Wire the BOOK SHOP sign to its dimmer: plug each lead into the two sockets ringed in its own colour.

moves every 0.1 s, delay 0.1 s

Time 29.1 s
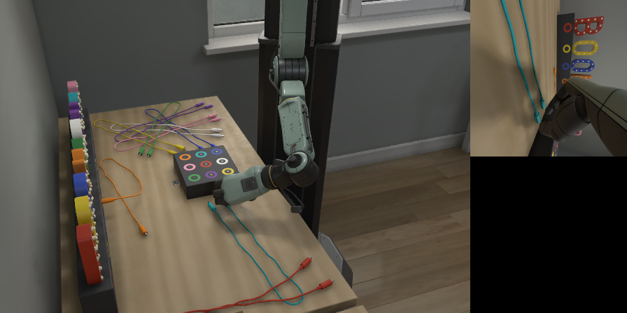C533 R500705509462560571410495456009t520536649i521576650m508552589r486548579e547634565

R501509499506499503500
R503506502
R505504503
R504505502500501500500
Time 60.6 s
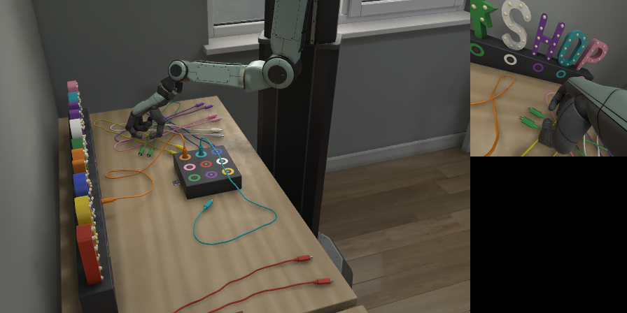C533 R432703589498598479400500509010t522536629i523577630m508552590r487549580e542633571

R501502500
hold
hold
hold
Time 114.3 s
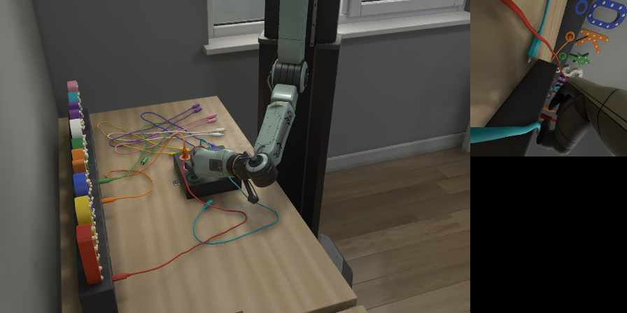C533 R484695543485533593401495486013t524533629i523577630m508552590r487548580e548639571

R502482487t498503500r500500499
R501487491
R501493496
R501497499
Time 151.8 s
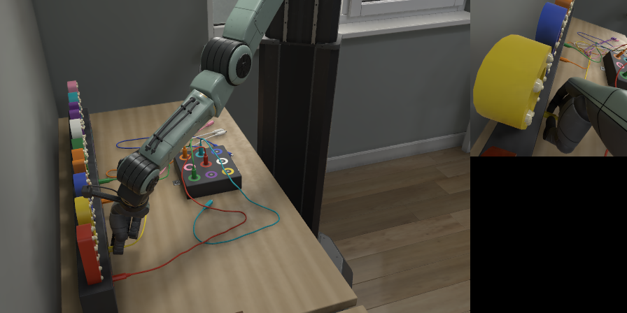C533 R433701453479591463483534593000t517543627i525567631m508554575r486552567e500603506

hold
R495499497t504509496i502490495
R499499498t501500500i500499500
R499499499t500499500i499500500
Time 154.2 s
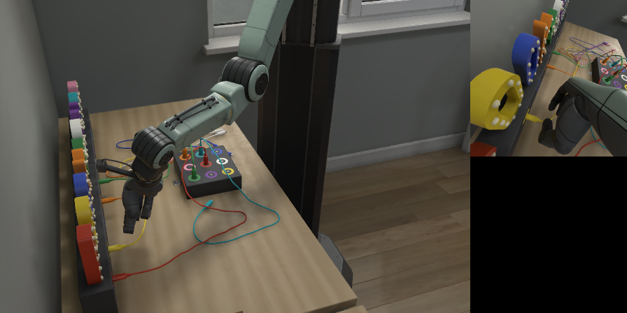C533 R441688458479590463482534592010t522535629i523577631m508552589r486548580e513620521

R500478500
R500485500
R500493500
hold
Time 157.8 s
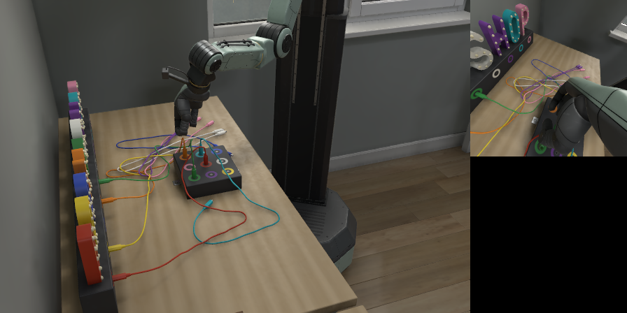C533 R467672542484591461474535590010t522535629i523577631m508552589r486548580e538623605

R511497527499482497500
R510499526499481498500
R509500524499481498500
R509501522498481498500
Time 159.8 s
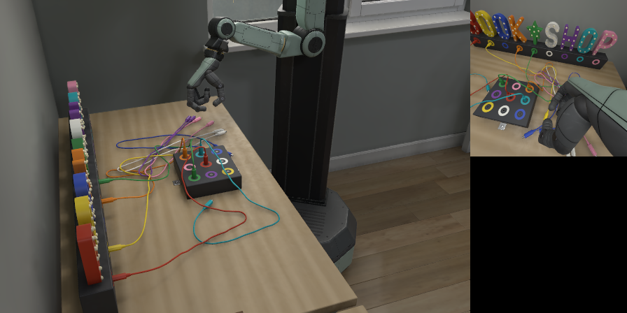C533 R488675588534587465406529483010t522535629i523577631m508552589r486548580e573639650

R506517514497483507500
R505521511497483508500
R503524507497483509500
R502527504498484509500
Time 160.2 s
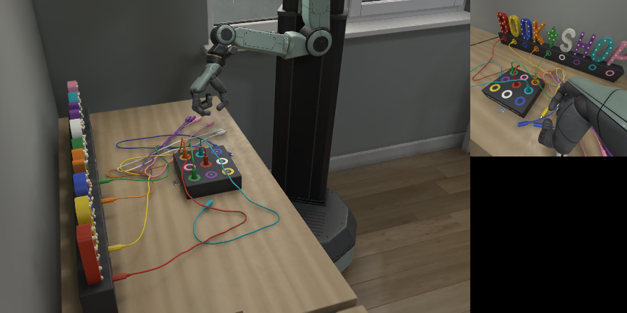C533 R491683594532590469411517457010t522535629i523577631m508552589r486548580e579639651

R501530502498485509500
R501532502498485510500
R500530502499487509500
R500526501499491507500
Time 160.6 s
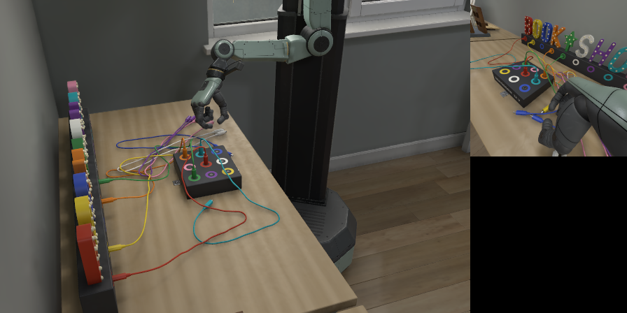C533 R491697595526593474422504437010t522535629i523577631m508552589r486548580e581639651

R500519500
R501514500500499501500
R500507500
R500503500
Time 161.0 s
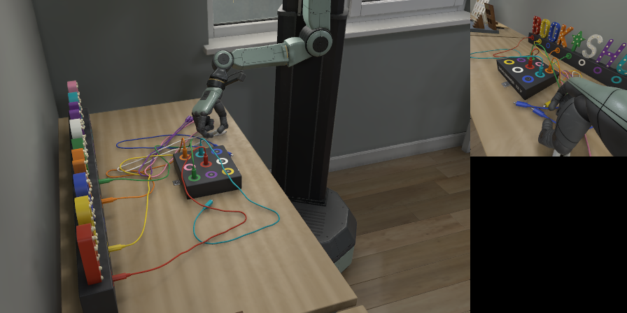C533 R491705595523594475426500433010t522535629i523577631m508552589r486548580e580639650

hold
hold
hold
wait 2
R500493500
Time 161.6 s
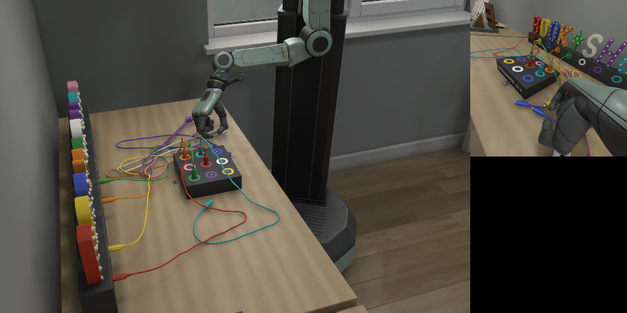C533 R491705595523594475426500433010t522535629i523577631m508552589r486548580e580639650

R500487500
R500486500
R500487500
R500492500
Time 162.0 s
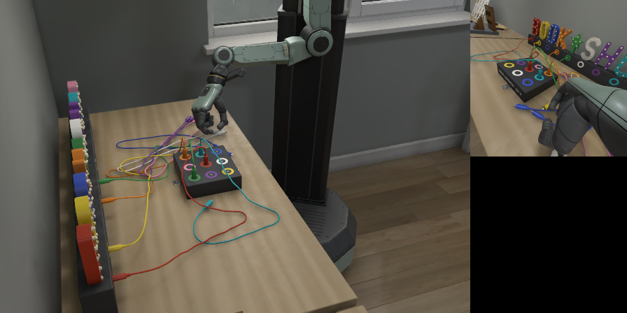C533 R491700596523594475426500433010t522535629i523577631m508552589r486548580e581639651

hold
R500500500
hold
R500499500
R500495500e500495500
R500487500e500487500
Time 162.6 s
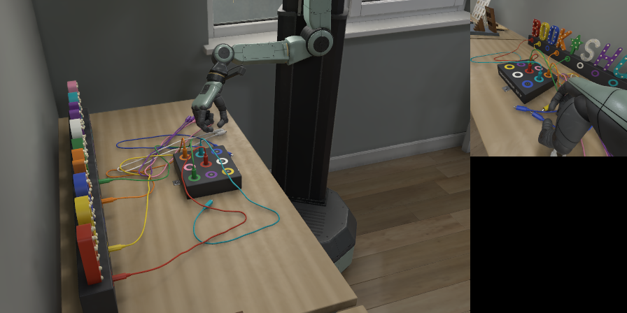C533 R491698596523594475426500433010t522535629i523577631m508552589r486548580e581639651

R500479500e500481500
R500476500e500479500
R500476500e500479500
R500479500e500479500
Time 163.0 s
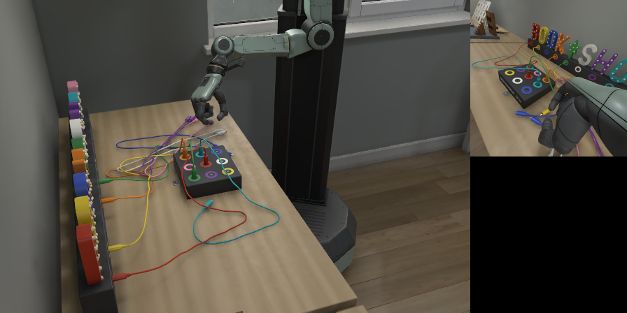C533 R491690596523594475426500433010t522535629i523577631m508552589r486548580e581631651

R500486500e500479500
hold
hold
hold
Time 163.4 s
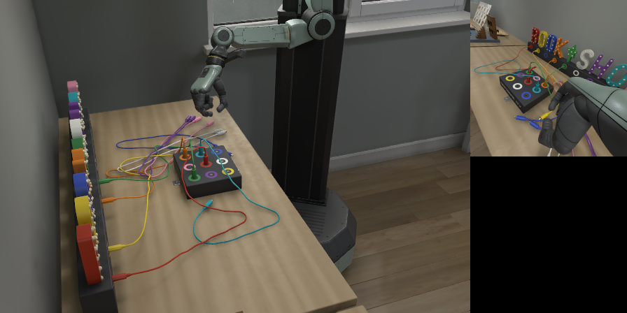C533 R491684596523594475426500433010t522535629i523577631m508552589r486548580e581623651

hold
hold
R501503499
R502509497
R503516496500501500500
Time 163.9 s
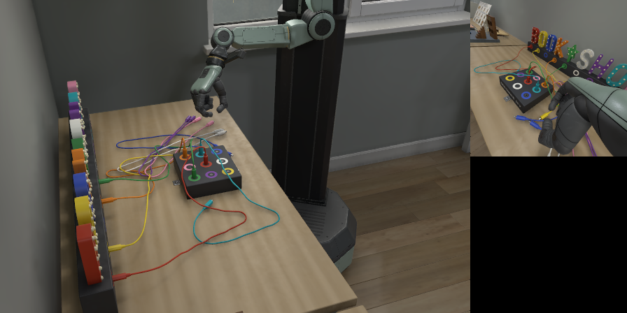C533 R491685595523594475426500433010t522535629i523577631m508552589r486548580e581624651

R504521495500503500500
R503525497500507501500
R501528499500511501500
R501527500500510501500
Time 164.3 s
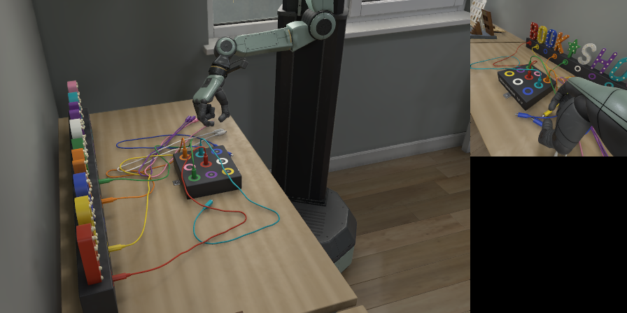C533 R492694594522594474422500437010t522535629i523577631m508552589r486548580e582624651

R501522501500506500500
R500516501
R499510500500501501500
R500505500
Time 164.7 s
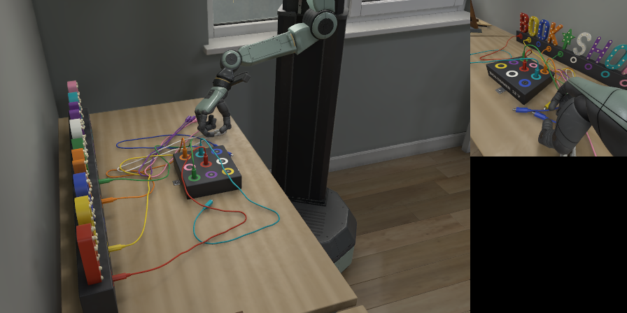C533 R492703594519594471417500445010t522535629i523577631m508552589r486548580e582624652

hold
hold
R500500500
hold
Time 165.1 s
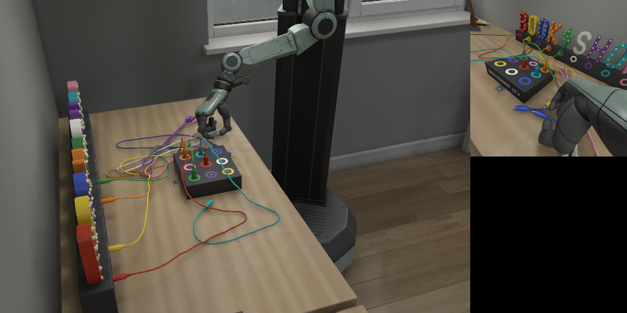C533 R492705594518594471416500445010t522535629i523577631m508552589r486548580e582624652

hold
hold
R500502496
R501506491
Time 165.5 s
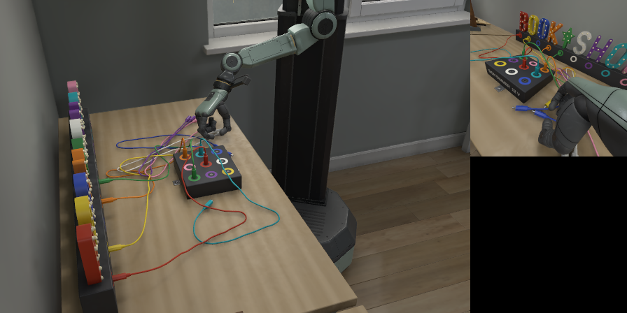C533 R492705593518594471416500445010t522535629i523577631m508552589r486548580e582624652

R500509489
R500511490500500499500
R500511494
R501510499
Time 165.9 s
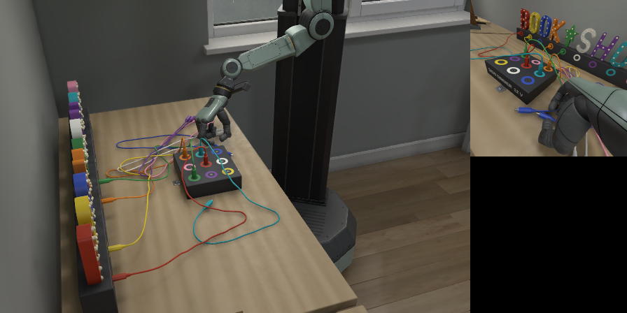C533 R492709589519594472416500445010t522535629i523577631m508552589r486548580e579624652

R502506502
R504502503500499500500
R506502504500498500500
R506502504500498500500
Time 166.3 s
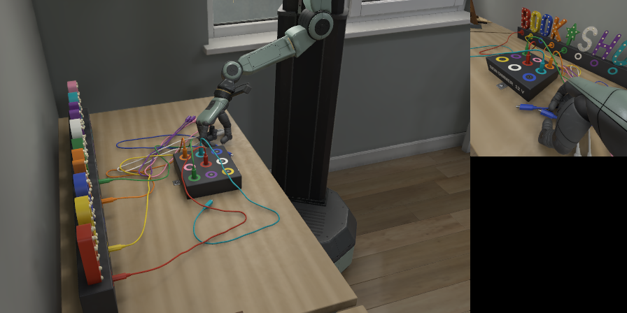C533 R493711590519594471417500444010t522535629i523577630m508552589r486548580e579624651

R507502504
R507502504501499499500
R505502503500498500500
R504501503
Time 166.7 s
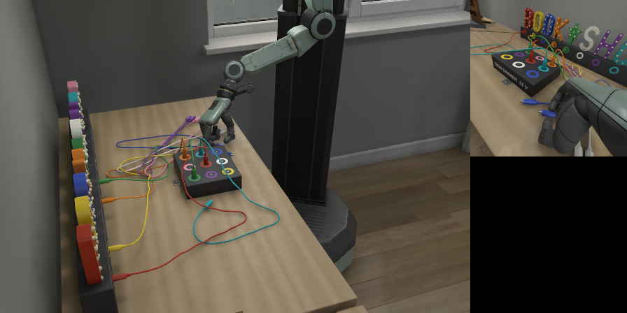C533 R496712591520594472418500443010t522535629i523577631m508552589r486548580e581624652

R503503502
R500504500
R499505499
R499504499
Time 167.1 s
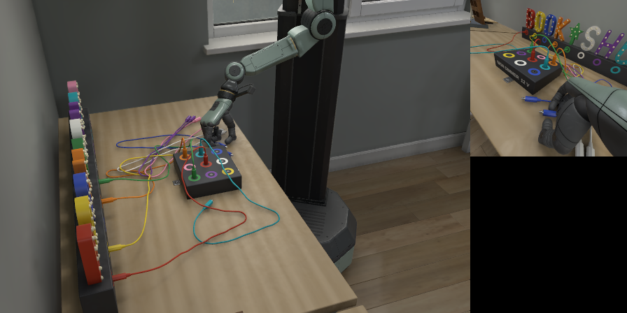C533 R496713592520594472419500442010t522535629i523577631m508552589r486548580e581624652

hold
hold
hold
Rt500503501i501497500
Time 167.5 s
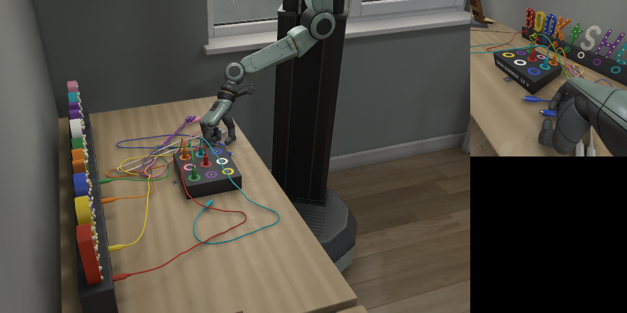C533 R496713592520594472419500442010t522535628i523577630m508552589r486548580e581624652

Rt500504500i501495500
hold
Rt499503500i500495500
Rt499502501i500495500
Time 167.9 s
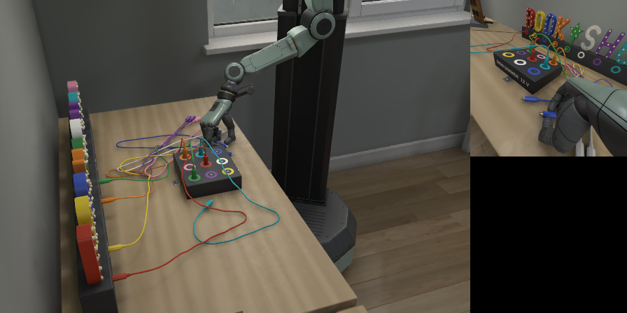C533 R496714592520594472419500442005t523538628i524573630m508552589r486548580e581624652

Ri500495500
R500502500t500500499i501498499
Rt501507496i502492495m500500497r500501497
Rt501514493i503486491m500500496r500500496
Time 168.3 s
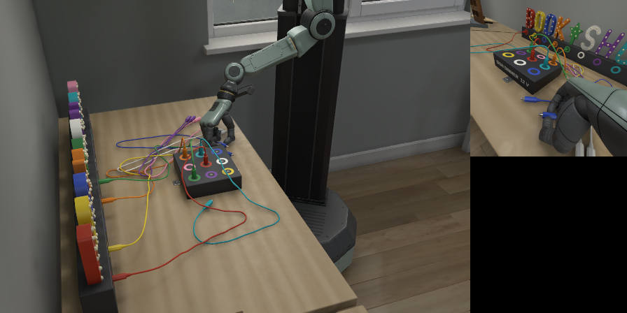C533 R496714592520594472419500442003t523539628i525569630m508552589r486548580e581624652

Rt501516492i502485491
Rt501518493i502485493m500500496r500500497
Rt501518492m500500496r500500497
R500500500m500500496r500500497
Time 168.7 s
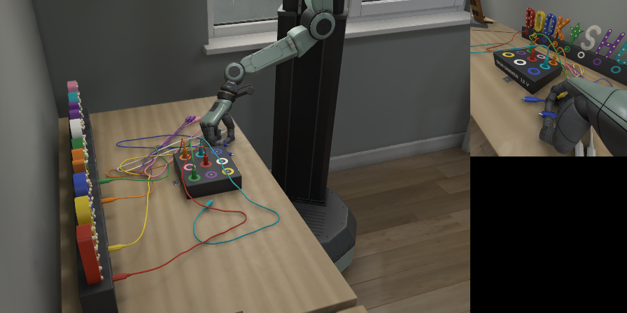C533 R496714592520594472419500442000t522541628i530566629m508552584r486549575e581624652

R500498500t503518491m500500496r500501497
R500496500m500500496r500501497
R500493500t504516492i500487493m500500496r500501497
R500489500t503511494i499491495m500500497r500501497
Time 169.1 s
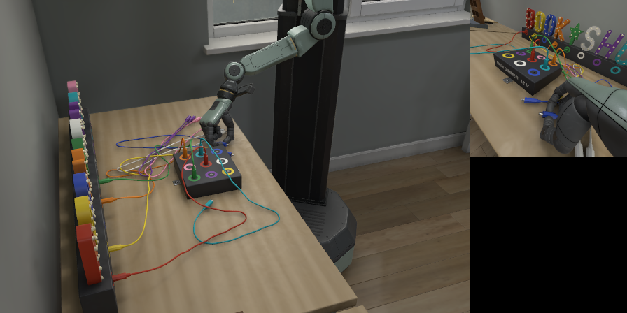C533 R496712592520594472419500442000t522541628i527566630m508553579r486550571e581624652

R500486500t503507496i499494497m500501497r500501497
R500483500502500500500
R500478500504498501500i501494497m500501499r500501498
R500474498507496502500t501509496i501493497
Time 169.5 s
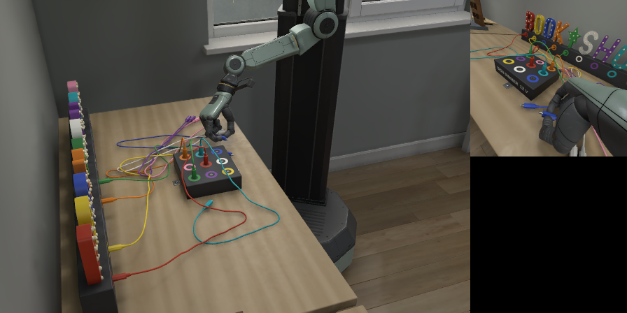C533 R496706592519595474419501442001t524540628i525567630m508553575r486551568e583623653

R501473497510495503500t501511495i501491496
R501472497512495505500t501513494i502490494
R500471497514494506500t501514493i502488493
R500471497515494507500t502515492i503486492
